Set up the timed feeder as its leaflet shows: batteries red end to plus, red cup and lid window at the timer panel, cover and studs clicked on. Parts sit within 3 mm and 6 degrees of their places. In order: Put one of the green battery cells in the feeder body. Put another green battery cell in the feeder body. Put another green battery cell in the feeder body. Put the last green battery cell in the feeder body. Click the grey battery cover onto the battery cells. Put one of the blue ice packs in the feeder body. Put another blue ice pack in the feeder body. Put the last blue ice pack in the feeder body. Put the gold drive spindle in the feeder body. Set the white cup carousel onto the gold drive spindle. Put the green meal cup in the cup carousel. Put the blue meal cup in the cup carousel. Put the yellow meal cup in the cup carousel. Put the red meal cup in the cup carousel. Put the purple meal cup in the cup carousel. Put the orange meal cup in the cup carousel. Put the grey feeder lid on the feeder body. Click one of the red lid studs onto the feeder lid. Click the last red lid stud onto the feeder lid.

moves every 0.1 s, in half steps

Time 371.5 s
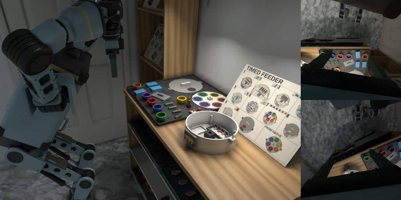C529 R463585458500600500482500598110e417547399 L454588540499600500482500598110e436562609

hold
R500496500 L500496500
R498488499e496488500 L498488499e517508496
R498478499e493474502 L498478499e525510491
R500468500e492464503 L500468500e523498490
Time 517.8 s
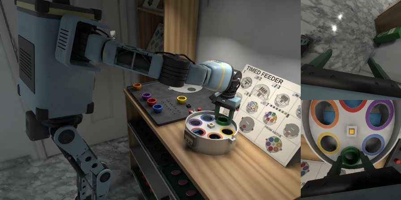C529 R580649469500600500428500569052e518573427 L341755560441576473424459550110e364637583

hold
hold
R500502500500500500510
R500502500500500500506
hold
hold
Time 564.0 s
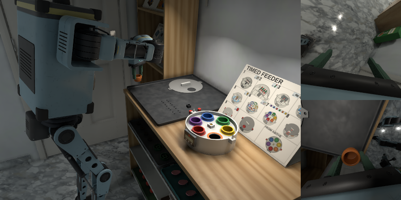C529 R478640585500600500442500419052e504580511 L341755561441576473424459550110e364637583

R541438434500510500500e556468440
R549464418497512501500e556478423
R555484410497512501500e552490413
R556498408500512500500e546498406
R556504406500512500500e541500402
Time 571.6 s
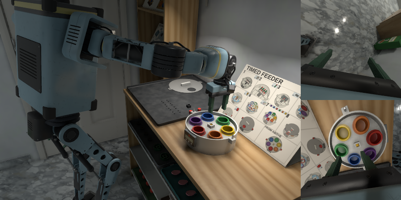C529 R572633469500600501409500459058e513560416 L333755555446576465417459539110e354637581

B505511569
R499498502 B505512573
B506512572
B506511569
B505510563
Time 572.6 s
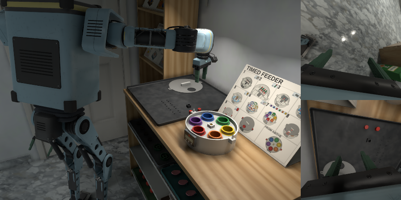C529 R568632546500600500431500428058e534560478 L315755536463576447409459505110e323637567

hold
hold
hold
hold
R497502518500504500503
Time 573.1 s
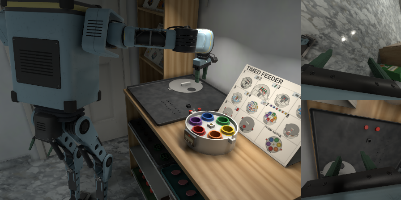C529 R568633546500600500430500428058e534560478 L315755536463576447409459505110e323637567

R491504539500508500507
R485508570500510500500
R482510590500514500505
R479510601500518500500
R479510603500518500505
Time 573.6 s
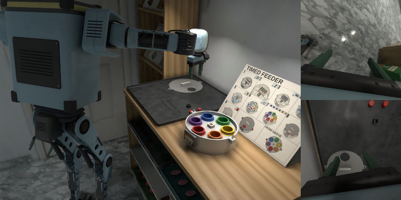C529 R563634568499600500422500438075e536567493 L315755536463576447409459505110e323637567

R476512604498518499500
R478514605499518497505
R479520603501518498500e483520597
R480530595500516500503
R484542580500514500500
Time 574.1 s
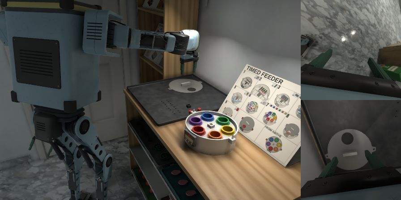C529 R557640595499600500413499451083e533574520 L315755536463576447409459505110e323637567

R487552559501510498500
R492554536501506498500
R495550517501504498500
R500538506
R501524503
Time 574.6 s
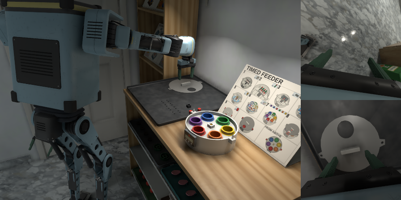C529 R556652603500600500410500456083e527581532 L315755536463576447409459505110e323637567

R500512500
hold
hold
R500500500
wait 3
R503516497
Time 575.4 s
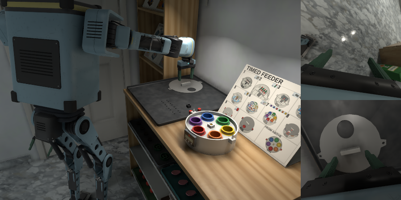C529 R556653603500600500410500456083e526581533 L315755536463576447409459505110e323637567

R504530495
R502534494
R501532496
R501526498
R500518500500502500500
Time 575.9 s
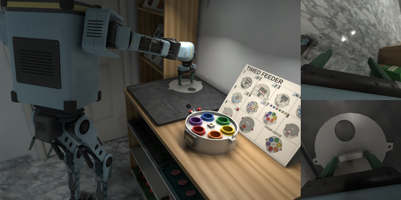C529 R556661602500600500410500456083e524585534 L315755536463576447409459505110e323637567

R500510500
R500506500500500500500
hold
R500500500500500500480
hold
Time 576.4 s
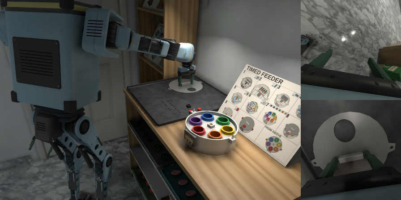C529 R556663602500600500410500456076e524586535 L315755536463576447409459505110e323637567

hold
hold
hold
hold
R499480502
R500458500
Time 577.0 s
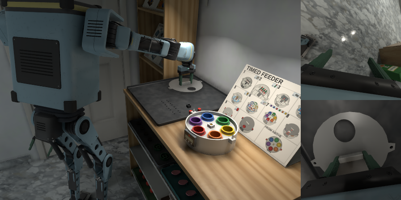C529 R556660602500600500410500456069e524585534 L315755536463576447409459505110e323637567

R501428496500502500500e523462475
R501410487500504500500e529454464
R499404470499510502500e533454444
R500414446499518502500
R502436423500526500500
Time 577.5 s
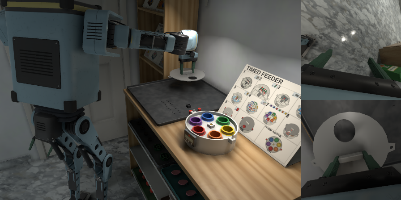C529 R556638593501600500406501466069e532574521 L315755536463576447409459505110e323637567

R502458408500532500500
R500482397499534502500
R502494391500536500500
R502500391500536500500
R502500391500536500500
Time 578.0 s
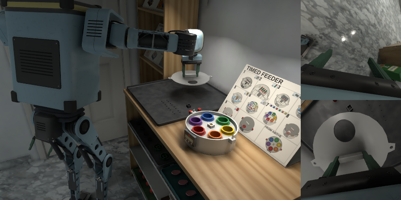C529 R557635564501600500400501498069e536567493 L315755536463576447409459505110e323637567

R500500390500536500500
R500500390500536500500
R501500393500534500500
R501500393500534500500
R501500393500536500500e469458426
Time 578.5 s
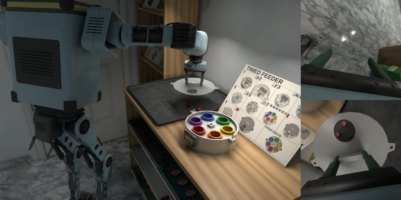C529 R557636535500600500405500531069e531554469 L315755536463576447409459505110e323637567

R502500391500536500500
R502498391500534500500
R501500389498534499500
R499500392500536500500
R499500392500536500500
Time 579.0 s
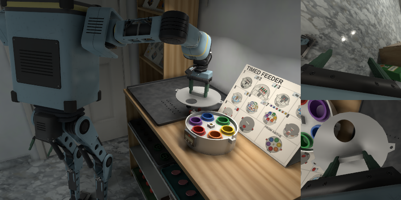C529 R558636505500600500421500562069e520543451 L315755536463576447409459505110e323637567

R501500393500534500500
R501500393500534500500e455476456
R500498403498532499500e459484462
R499498416498528499500
R499500431500522500500
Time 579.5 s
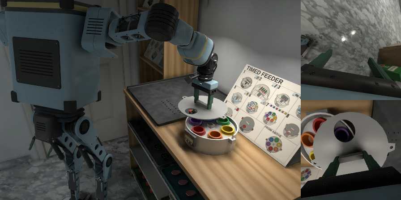C529 R558637479500600500443500582069e509536441 L315755536463576447409459505110e323637567

R500500446500516500500
R500500461498512499500
R501498475500508500500
R500498489500504500500
R501498496
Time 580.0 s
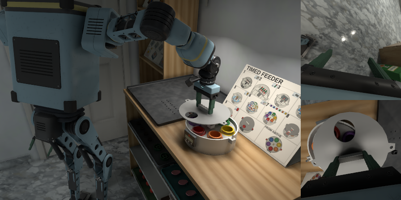C529 R558637472500600500450500586069e506535438 L315755536463576447409459505110e323637567

hold
hold
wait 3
R504500491
R509502478502500501500
R514504465
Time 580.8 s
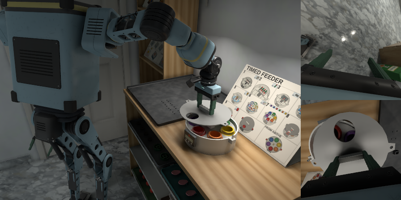C529 R559637469500600500450499586069e505536437 L315755536463576447409459505110e323637567

R518504460502502501500
R517504464502502501500
R514506471
R507506481
R504506491
